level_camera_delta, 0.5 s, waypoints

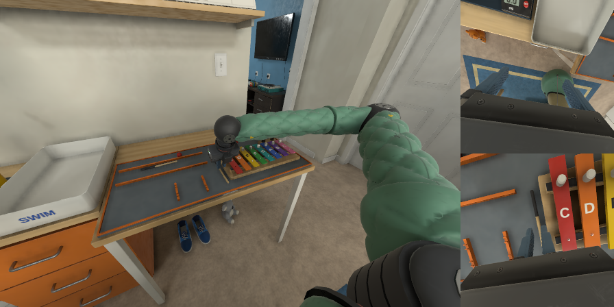R -37 406 513, -14 94 31, 91 0 42, 16. L -657 155 203, 0 100 0, 92 0 40, 110. Base. Head -24 34. Camera 1225, 0 56 83, 100 0 0

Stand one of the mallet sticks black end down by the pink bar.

R501536500 L500500500500500500500 B500500500
